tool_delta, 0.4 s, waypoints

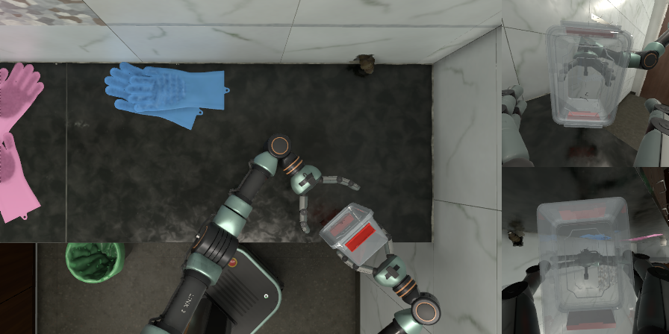R 316 1025 -200, -63 37 69, -74 0 -67, 109, tips 0 -62 147, 12 62 147, -12 66 148. L 241 1023 -116, 67 3 -74, -75 1 -67, 126, tips 0 92 134, 12 -91 136, -12 -91 136. Camera 1198, 1 100 0, 100 -1 0

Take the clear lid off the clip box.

R500500500500500500485t500521501i500478502m500493502 L500501539501503502500t500495503i500504503m500505503
